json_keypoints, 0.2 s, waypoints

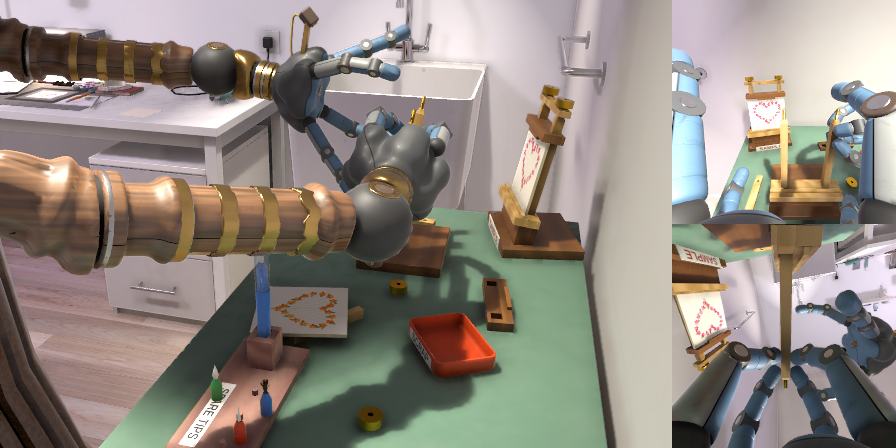R 570 197 1009, 13 99 0, -57 7 82, 22, tips 0 -17 177, 19 6 178, 1 25 179, -20 1 178. L 539 303 1037, 98 -15 -16, 0 -72 70, 169, tips 0 94 179, 141 0 162, 0 -94 179, -146 0 157. Camera 555 -733 1283, -8 92 -39, 100 9 1
{"right": {"points": [554.9, 77.8, 1009.1, 582.4, 195.3, 991.9, 558.2, 198.4, 1026.4], "thumb": [0.0, -17.3, 177.4], "index": [19.0, 6.0, 177.6], "middle": [0.6, 24.5, 179.4], "ring": [-20.0, 1.5, 177.9]}, "left": {"points": [421.7, 321.1, 1056.3, 538.8, 235.1, 1103.1, 538.7, 370.5, 971.6], "thumb": [0.0, 93.9, 179.2], "index": [140.6, 0.0, 162.3], "middle": [0.0, -94.5, 179.3], "ring": [-146.2, -0.1, 157.4]}}

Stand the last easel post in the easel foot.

{"right": {"points": [554.1, 78.3, 1007.7, 583.7, 195.3, 986.5, 555.3, 199.2, 1027.4], "thumb": [0.0, -25.3, 177.4], "index": [26.0, 3.0, 177.6], "middle": [0.5, 27.5, 178.4], "ring": [-26.0, 0.5, 177.9]}, "left": {"points": [421.5, 321.0, 1056.4, 538.6, 239.9, 1098.3, 538.6, 365.6, 976.6], "thumb": [0.0, 88.9, 179.2], "index": [145.8, 0.0, 157.1], "middle": [0.0, -83.5, 179.3], "ring": [-146.4, -0.1, 157.6]}}
